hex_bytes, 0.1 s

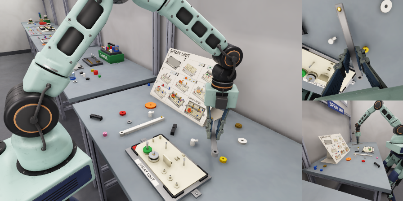R 219 430 555, 0 100 -1, 98 0 -21, 17. Base. Camera 525, -1 47 88, 100 1 0

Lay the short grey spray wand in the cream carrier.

7BB78F7FF7FC80BA03FFF800800800
